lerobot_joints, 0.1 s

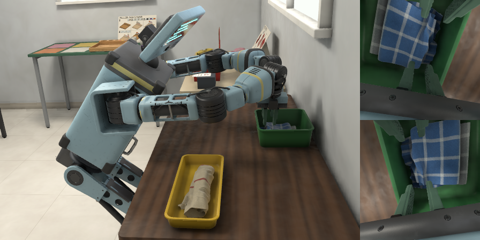R joints 129 16 -81 63 97 -96 -44, 631 -82 83, -5 14 -99, 100 5 -4, 26. L joints 135 5 -92 54 105 -90 -39, 633 17 81, -4 -13 -99, -100 -3 4, 22. Torso joints 271. Base. Camera 474 -1522 645, -13 93 -35, 99 12 -6
{"right_j1.pos": 129.3, "right_j2.pos": 15.7, "right_j3.pos": -81.4, "right_j4.pos": 62.7, "right_j5.pos": 96.7, "right_j6.pos": -96.0, "right_j7.pos": -44.3, "right_grip.pos": 24, "left_j1.pos": 134.7, "left_j2.pos": 5.5, "left_j3.pos": -92.2, "left_j4.pos": 53.8, "left_j5.pos": 105.0, "left_j6.pos": -90.2, "left_j7.pos": -39.4, "left_grip.pos": 20, "t1.pos": 271.1, "forward.pos": 0.0, "left.pos": 0.0, "turn_left.pos": 0.0}

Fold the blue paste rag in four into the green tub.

{"right_j1.pos": 127.3, "right_j2.pos": 16.0, "right_j3.pos": -82.0, "right_j4.pos": 63.9, "right_j5.pos": 95.9, "right_j6.pos": -94.2, "right_j7.pos": -42.4, "right_grip.pos": 24, "left_j1.pos": 133.0, "left_j2.pos": 5.1, "left_j3.pos": -93.3, "left_j4.pos": 53.3, "left_j5.pos": 105.0, "left_j6.pos": -88.4, "left_j7.pos": -41.3, "left_grip.pos": 20, "t1.pos": 271.8, "forward.pos": -0.1, "left.pos": 0.0, "turn_left.pos": 0.0}
